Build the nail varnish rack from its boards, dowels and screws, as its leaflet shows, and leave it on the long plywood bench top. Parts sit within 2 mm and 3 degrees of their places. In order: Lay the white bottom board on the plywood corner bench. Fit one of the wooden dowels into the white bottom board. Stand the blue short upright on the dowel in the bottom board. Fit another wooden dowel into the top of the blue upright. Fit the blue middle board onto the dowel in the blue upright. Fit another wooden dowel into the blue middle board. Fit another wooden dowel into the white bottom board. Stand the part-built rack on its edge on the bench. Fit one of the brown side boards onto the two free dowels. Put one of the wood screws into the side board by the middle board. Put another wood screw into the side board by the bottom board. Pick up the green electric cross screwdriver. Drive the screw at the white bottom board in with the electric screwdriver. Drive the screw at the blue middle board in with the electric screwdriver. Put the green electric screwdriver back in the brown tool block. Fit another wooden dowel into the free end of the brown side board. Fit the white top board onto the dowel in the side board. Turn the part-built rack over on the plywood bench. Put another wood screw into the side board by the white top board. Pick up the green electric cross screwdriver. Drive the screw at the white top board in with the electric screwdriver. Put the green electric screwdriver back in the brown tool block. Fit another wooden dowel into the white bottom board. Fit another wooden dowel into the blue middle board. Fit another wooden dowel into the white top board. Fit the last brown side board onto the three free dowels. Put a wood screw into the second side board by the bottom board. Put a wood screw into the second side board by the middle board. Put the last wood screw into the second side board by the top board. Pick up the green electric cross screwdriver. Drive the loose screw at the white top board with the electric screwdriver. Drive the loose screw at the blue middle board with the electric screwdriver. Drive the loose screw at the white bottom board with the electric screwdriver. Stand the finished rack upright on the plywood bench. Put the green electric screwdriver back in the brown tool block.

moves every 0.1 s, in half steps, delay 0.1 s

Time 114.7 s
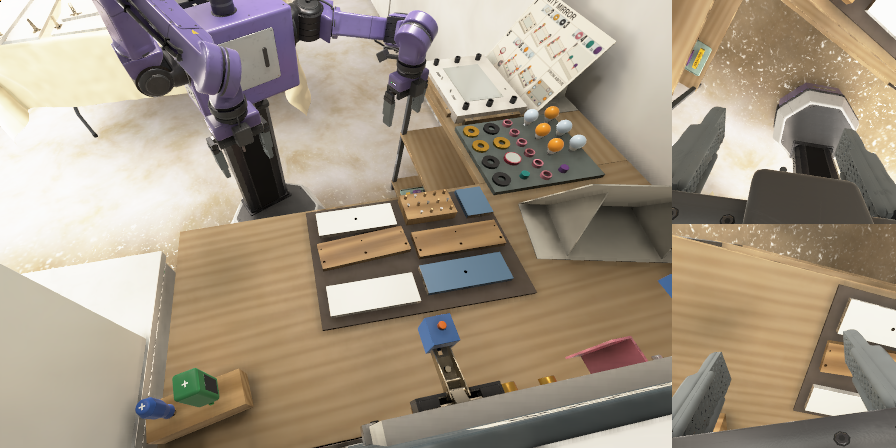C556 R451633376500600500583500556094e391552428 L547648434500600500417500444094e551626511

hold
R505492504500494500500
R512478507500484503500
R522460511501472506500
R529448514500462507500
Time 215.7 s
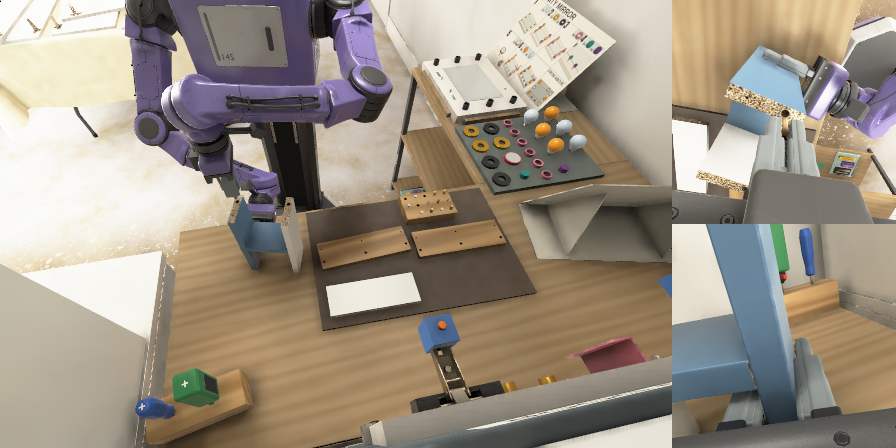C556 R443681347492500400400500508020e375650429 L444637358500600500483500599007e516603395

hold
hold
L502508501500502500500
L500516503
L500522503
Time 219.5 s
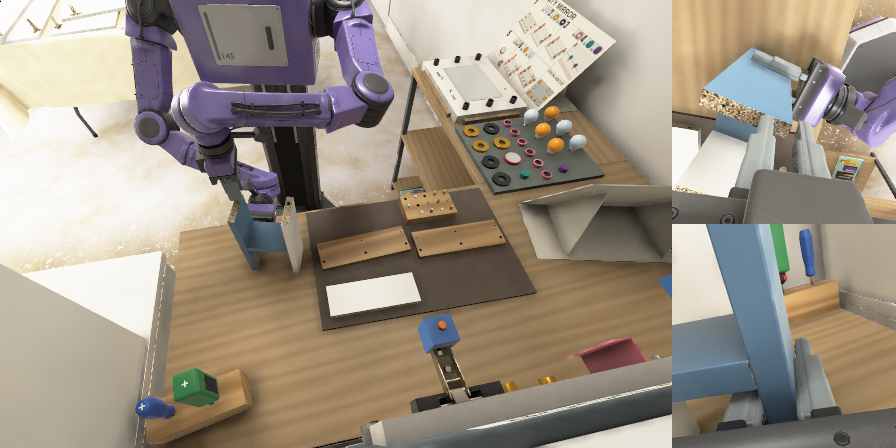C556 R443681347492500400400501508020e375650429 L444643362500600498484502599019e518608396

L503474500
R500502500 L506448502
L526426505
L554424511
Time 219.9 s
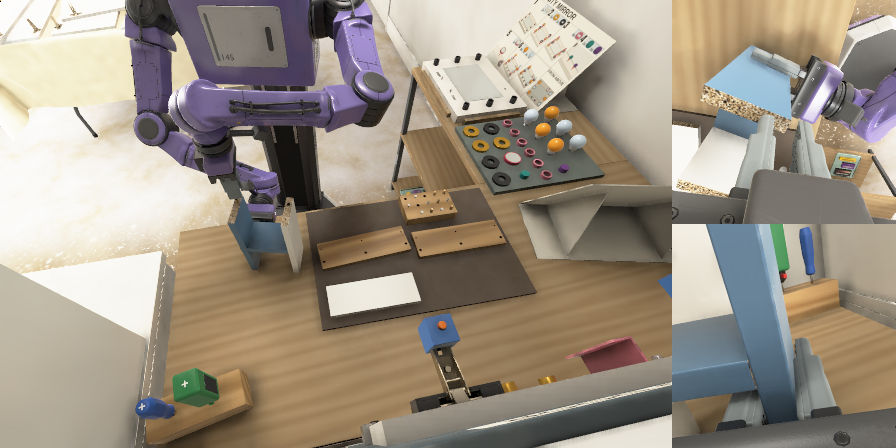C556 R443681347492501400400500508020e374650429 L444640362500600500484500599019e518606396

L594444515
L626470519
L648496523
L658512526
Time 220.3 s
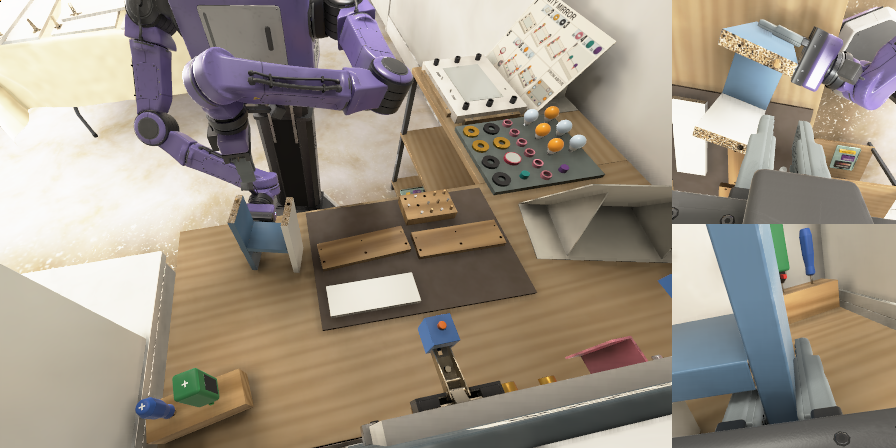C556 R443681347492501400400500508020e375650429 L457630364500600499484501599019e530600398

L661526528
L661534528e626522592
L660540527
L660544527
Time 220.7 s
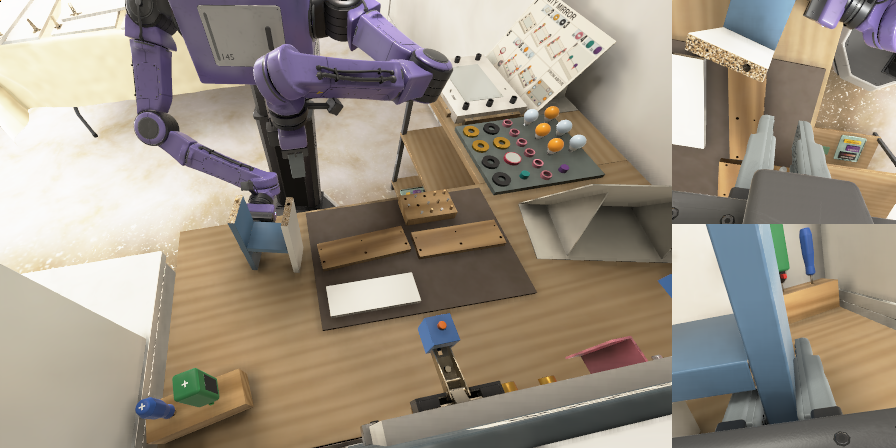C556 R443681347492501400400500508020e374650429 L483632369500600499484501599019e552603410

L660548527
L660550527
L658554526
L655556526
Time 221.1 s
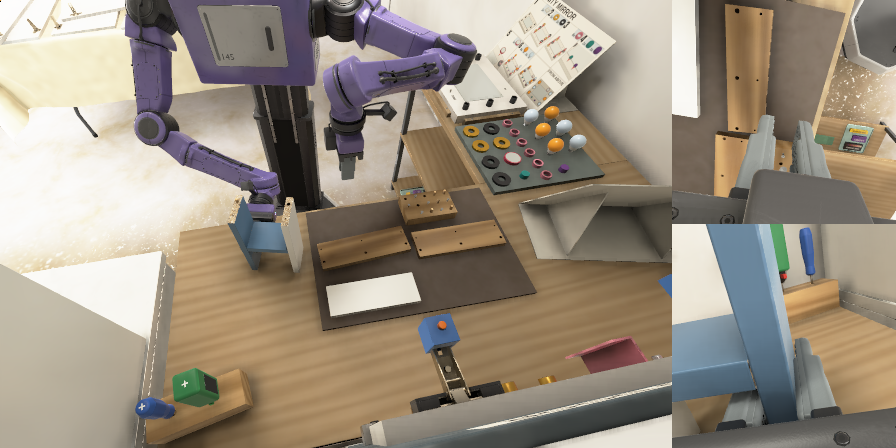C556 R443681347492501400400500508020e374650429 L510640374500600500484500599019e569603430

L654560525
L651562525
L649566524
L645572523
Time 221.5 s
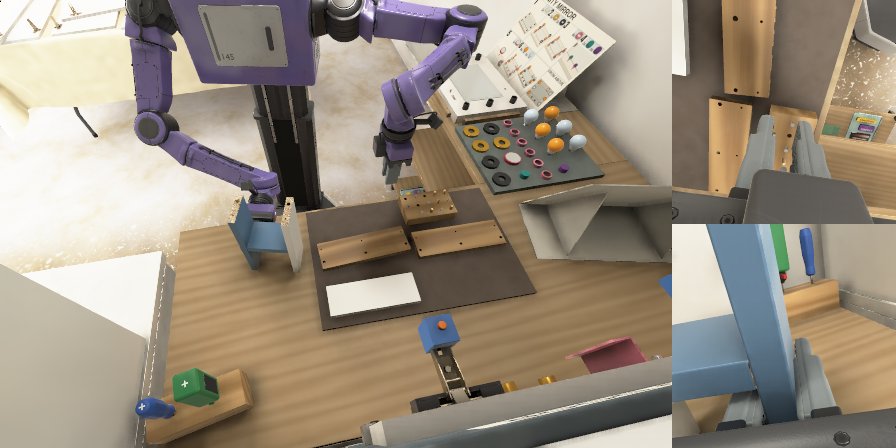C556 R443681347492501400400500508020e375650429 L536650378500600500484500599019e578597451

L639584524
L629594521
L604604518
L573606512
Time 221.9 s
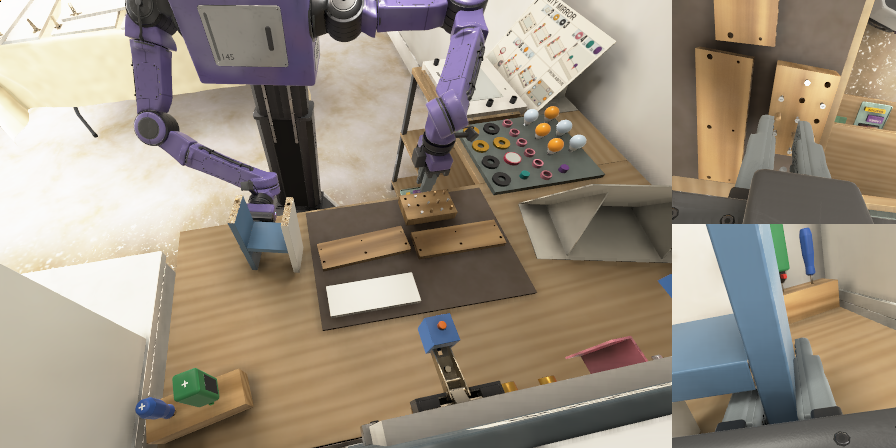C556 R443681347492501400400500508020e375650429 L559664382500600500484500599019e579592462

L540594507
L516576502
L504546501
L500522500500500500500
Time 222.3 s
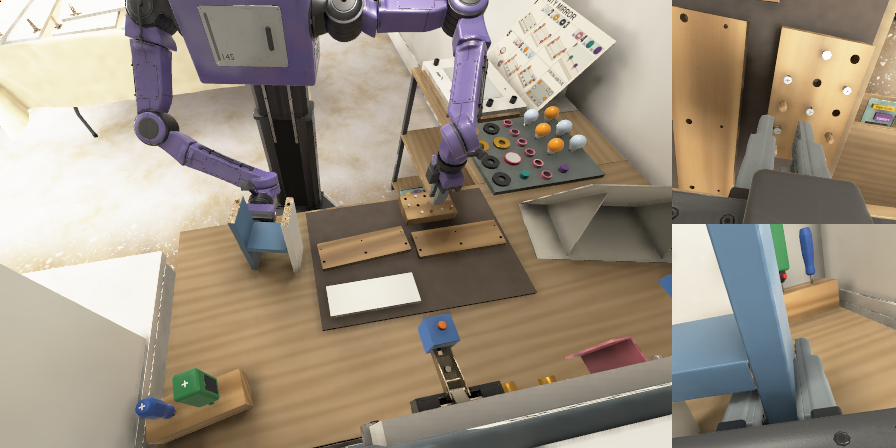C556 R443681347492501400400500508020e374650429 L569680384500600500484500599019e579593461

hold
hold
hold
L497518498
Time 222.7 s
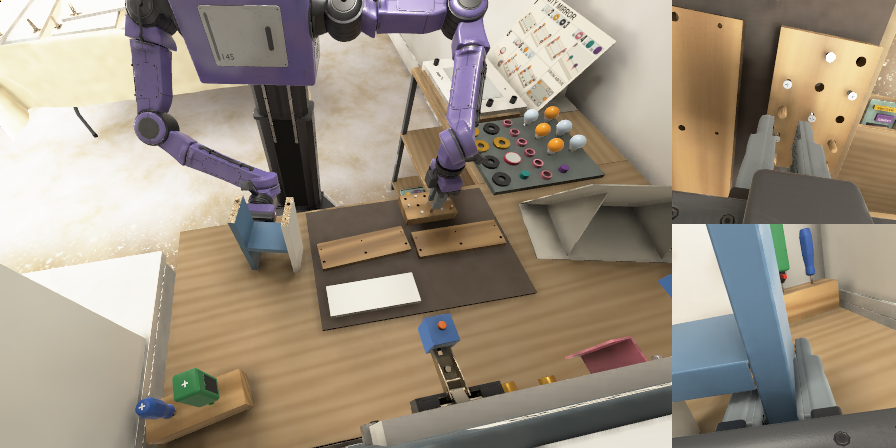C556 R443681347492501400400500508020e375650429 L569683384500600500484500599019e579594460

L497536498
L497548498
L500544497
L500530500
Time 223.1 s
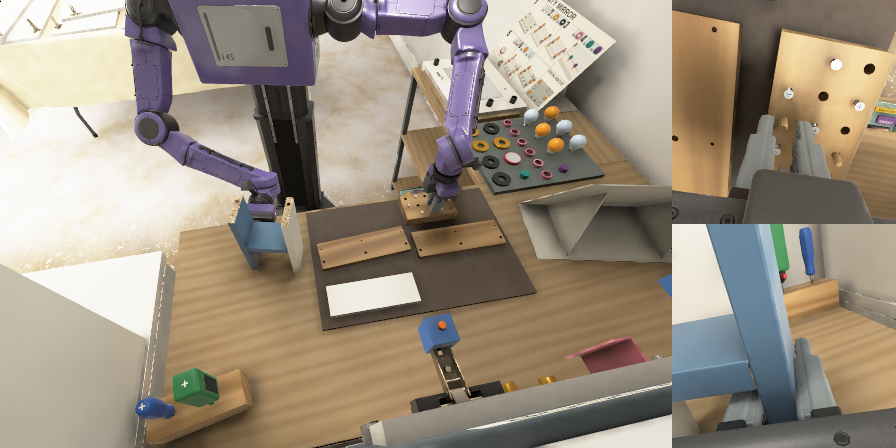C556 R443681347492501400400500508020e375650429 L569688384500600500484500599019e579596458

hold
hold
hold
hold
L500500497500500500482
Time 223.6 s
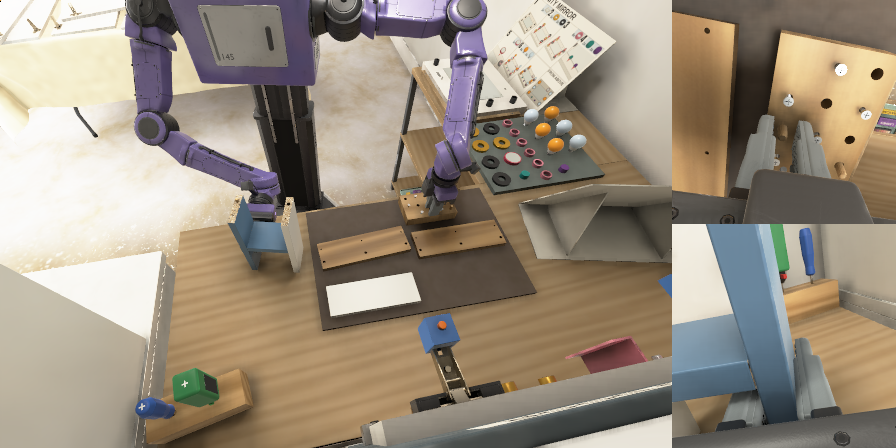C556 R443681347492501400400500508020e375650429 L569691384500600500484500599019e579597457

hold
hold
L500500500
hold
hold
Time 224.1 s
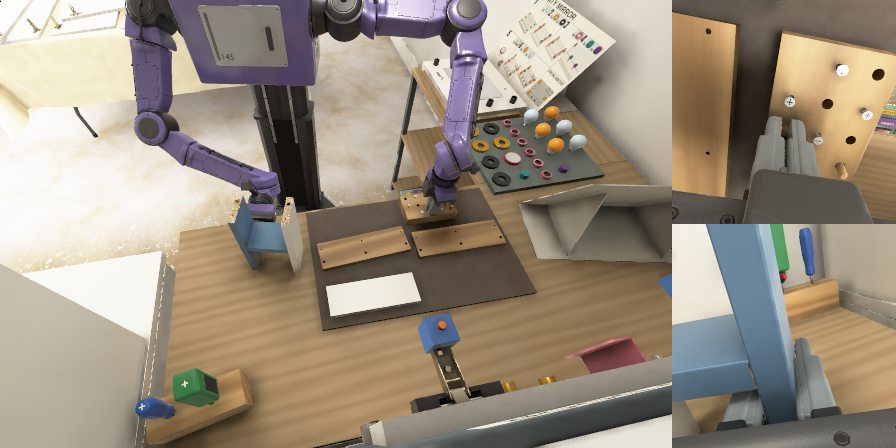C556 R443681347492501400400500508020e375650429 L569691384500600500484500599007e579597457

L500478500
L500452500
L497428498
L491414498
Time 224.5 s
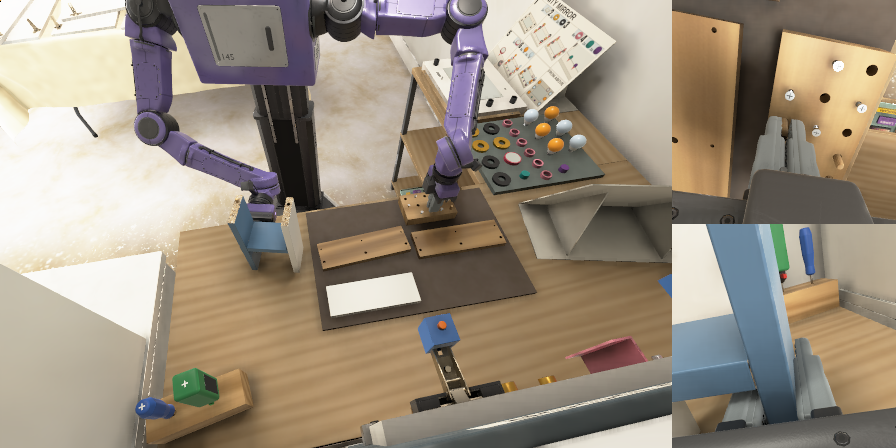C556 R443681347492501400400500508020e375650429 L569687384500600500484500599007e579596458

L472398491
L451386486
L424384478
L405388474
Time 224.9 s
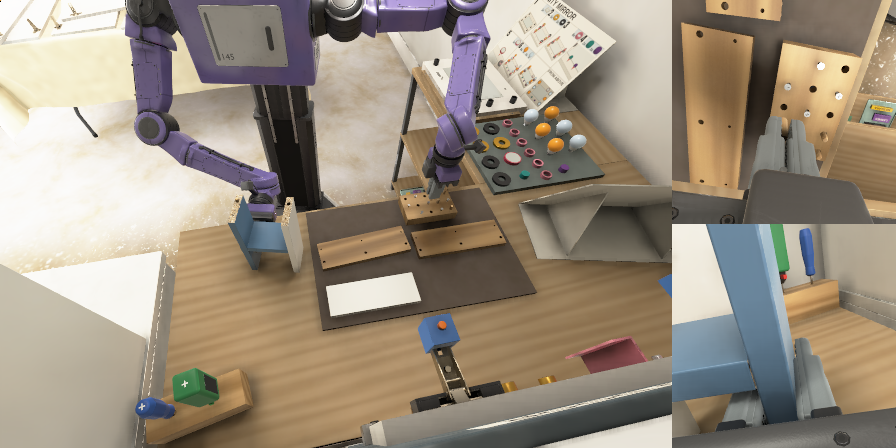C556 R443681347492500400400500508020e375650429 L564669382500600500484500599007e580593462

L388398469
L379406465
L375414464
L372418464500500500500
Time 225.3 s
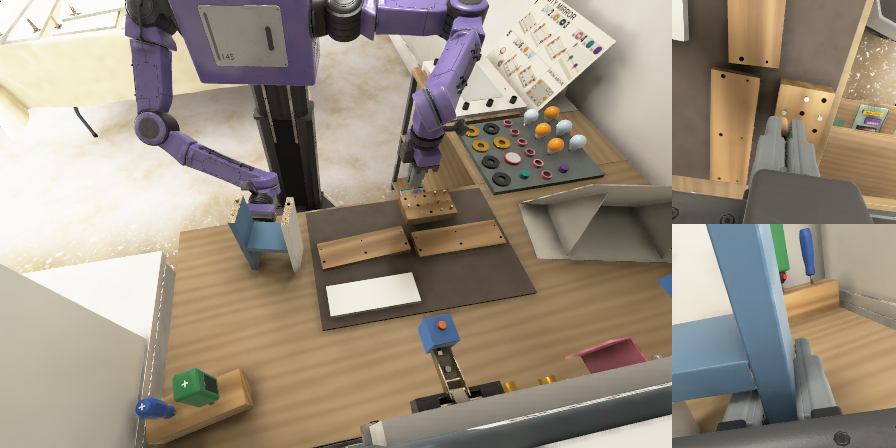C556 R443681347492501400400500508020e375650429 L545652377500600500484500599007e579595456

L369422465e463528395
L368426463
L365430464
L363432463
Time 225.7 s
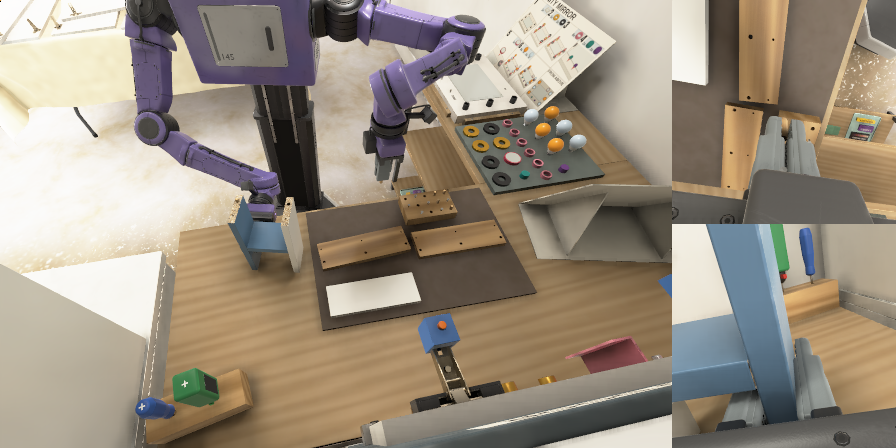C556 R443681347492501400400500508020e375650429 L524639371500600500484500599007e574599439

L362436461
L360440460
L358448459
L357458461
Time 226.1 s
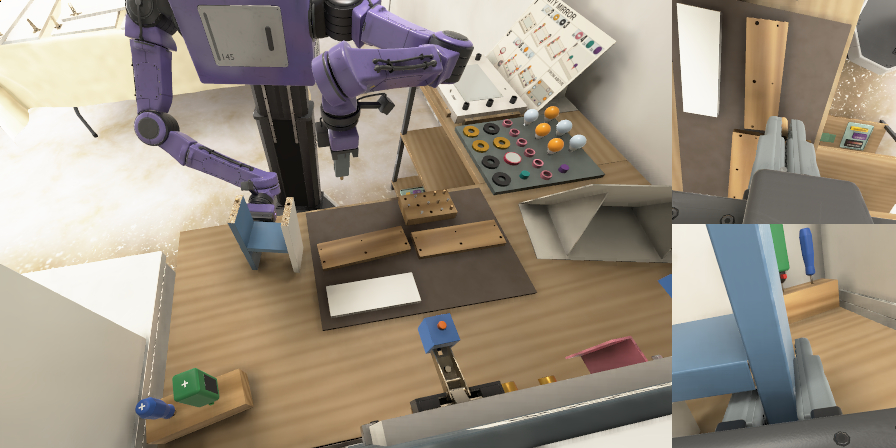C556 R443681347492501400400500508020e375650429 L500628364500600500484500599007e562598419

L363482463
L375508467
L411538476
L446560485
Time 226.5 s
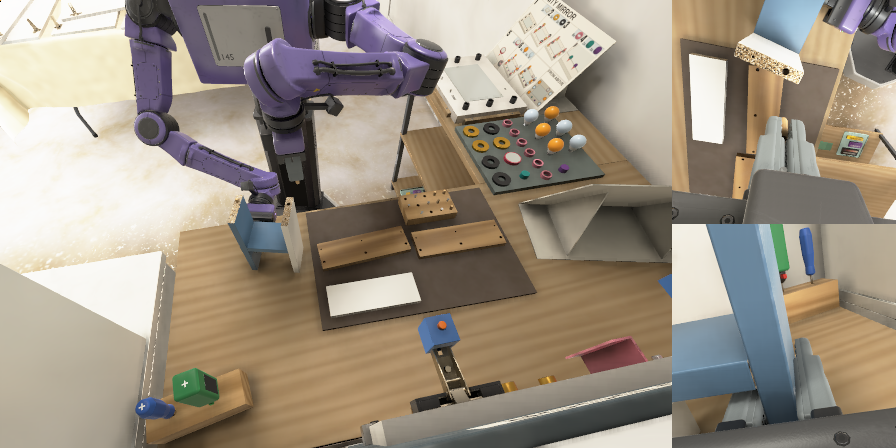C556 R443681347492501400400500508020e375650429 L478625358501600500484500599007e545595405

L478570493
L494564495
L498542499
hold
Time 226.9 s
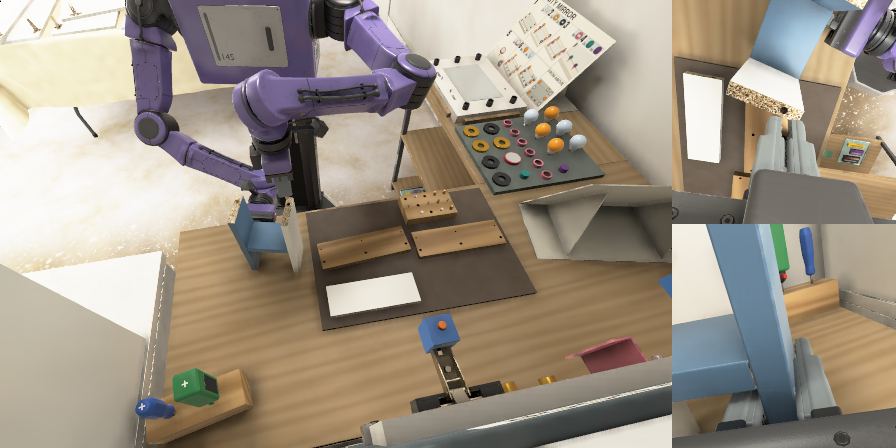C556 R443681347492501400400500508020e374650429 L473636356500600500484500599007e540601402

hold
hold
hold
L503510500
L503518500
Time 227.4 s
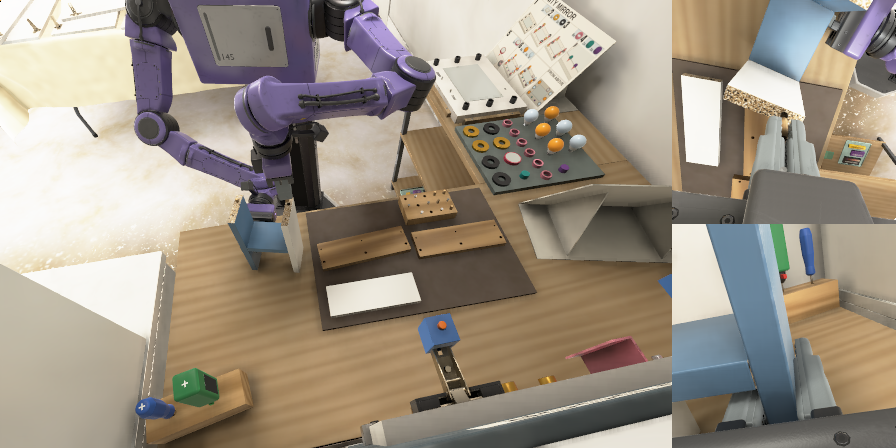C556 R443681347492501400400500508020e375650429 L473637356500600500484500599007e540603402

L503524500
L501522498
L500514500
hold
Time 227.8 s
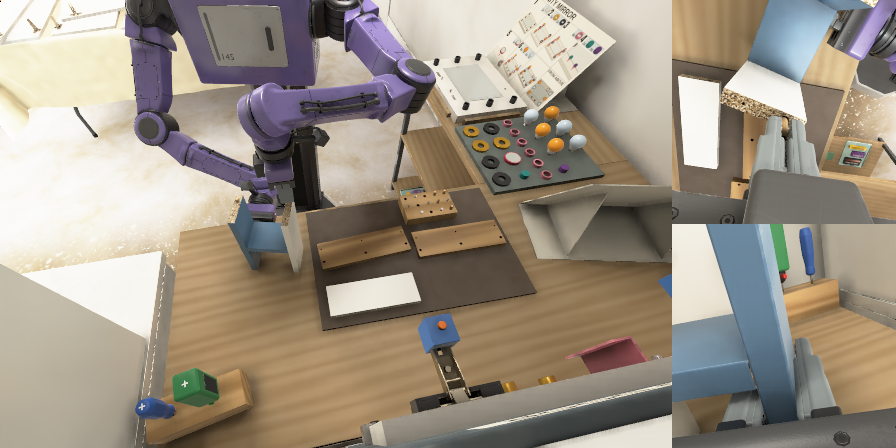C556 R443681347492501400400500508020e375650429 L473640356500600500484500599007e540605403

hold
L501506498
L501508498
hold
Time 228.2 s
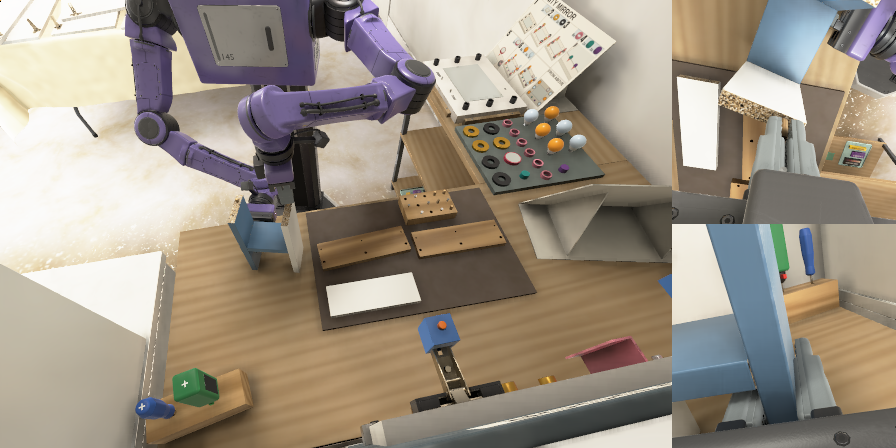C556 R443681347492501400400500508020e375650429 L473641356500600500484500599007e540605403

hold
hold
L500502500500500500512
hold
hold
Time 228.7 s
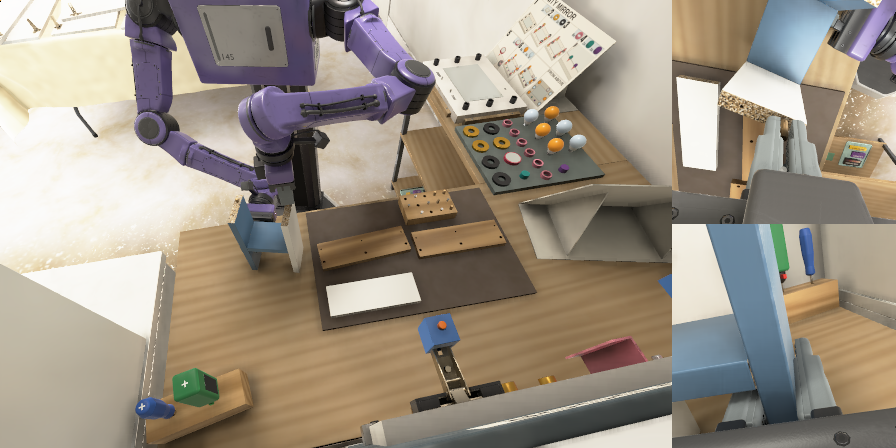C556 R443681347492501400400500508020e375650429 L473641356500600500484500599018e540605403

hold
L500498500
L501488498e500498500
L502478497e497494498
L504478485
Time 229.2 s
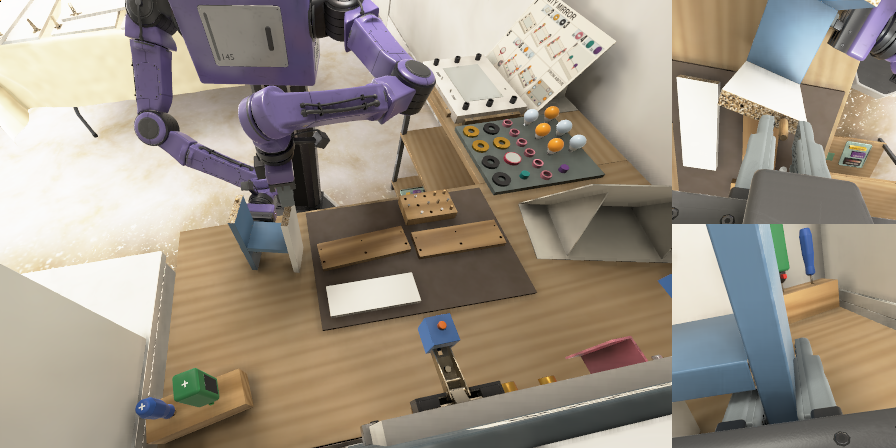C556 R443681347492501400400500508020e375650429 L473641356500600500484500599019e540605403

L504488475
L502506477
L502520487
L501530496
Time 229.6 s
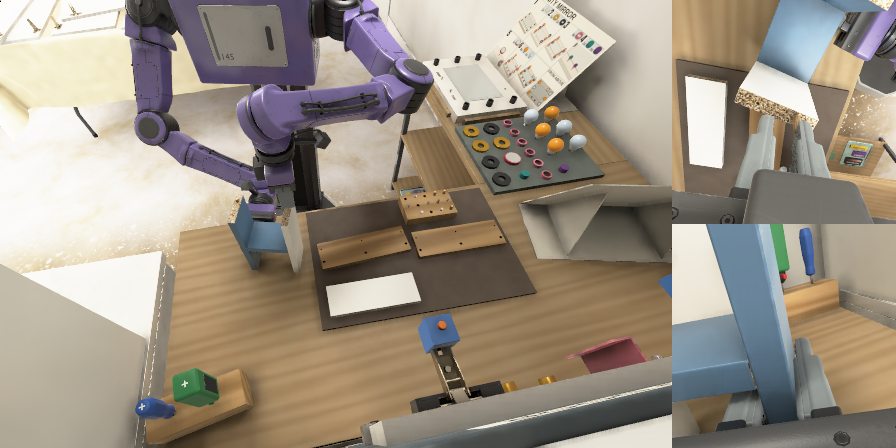C556 R443681347492501400400500508020e375650429 L474639353500600500484500599019e539604402

L501534498
L501540498
L501540498
L501534498
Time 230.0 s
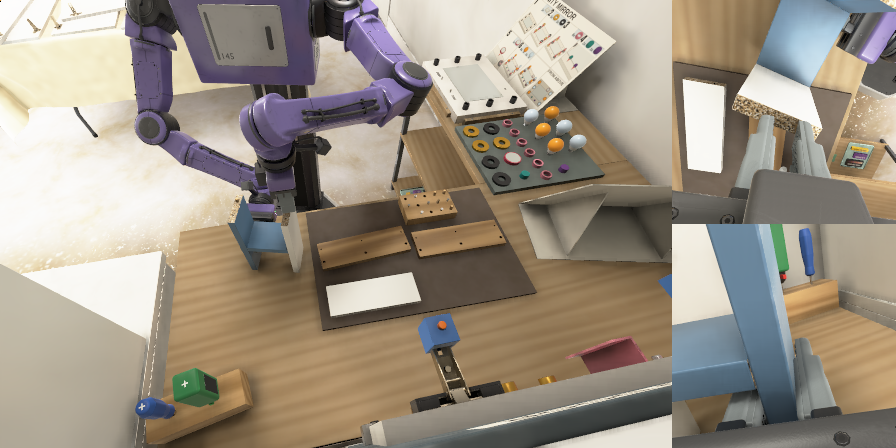C556 R443681347492500400400500508020e375650429 L474643353500600500484500599019e539606402

hold
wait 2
L502514497
L504500498
L506478499
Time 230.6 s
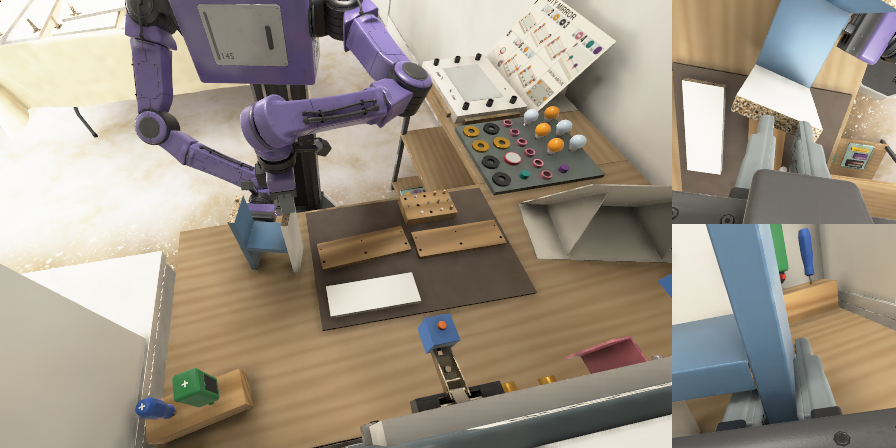C556 R443681347491500400400500509020e375650429 L474643353500600500484500599018e539606403

L512462501
L527472508500498500500
L543502512501498498540
L553542512503498500540
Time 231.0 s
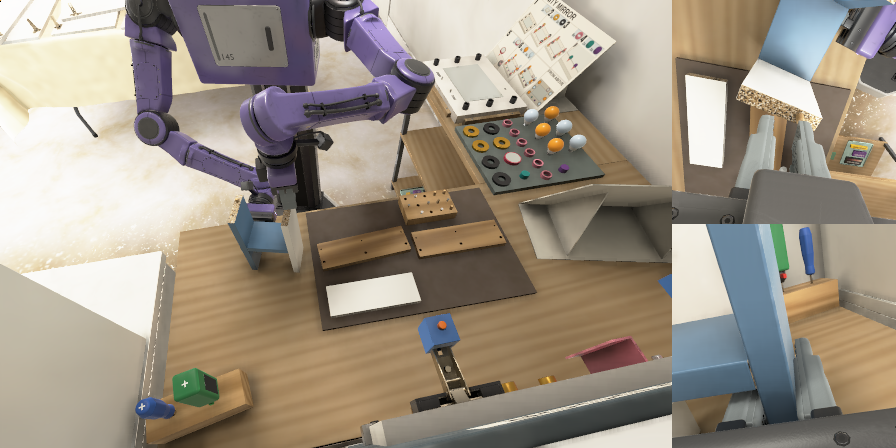C556 R443681347492501400400500508020e375650429 L476639353500600500484500599019e540604403

L560570510503498500540
L564602505502496501535
L570624500500494500500
L575638493498494499500
